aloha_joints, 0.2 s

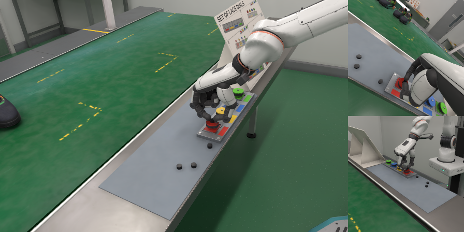R joints -22 6 113 -25 31 18, 610 214 38, 0 0 -100, 99 16 0, 0, tips 24 49 155, 27 78 158, 9 63 91, -15 61 81, -31 59 73. Torso joints 312. Camera 183 839 551, 57 -61 -55, -76 -65 -6
[-0.385, 0.100, 1.964, -0.436, 0.534, 0.313, 0.00, 0.024, 0.049, 0.155, 0.027, 0.078, 0.158, 0.009, 0.063, 0.091, -0.015, 0.061, 0.081, -0.031, 0.059, 0.073, 0.312]

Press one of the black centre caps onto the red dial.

[-0.385, 0.102, 1.966, -0.437, 0.530, 0.316, 0.02, 0.024, 0.047, 0.155, 0.026, 0.079, 0.158, 0.009, 0.063, 0.091, -0.015, 0.061, 0.081, -0.031, 0.059, 0.073, 0.312]
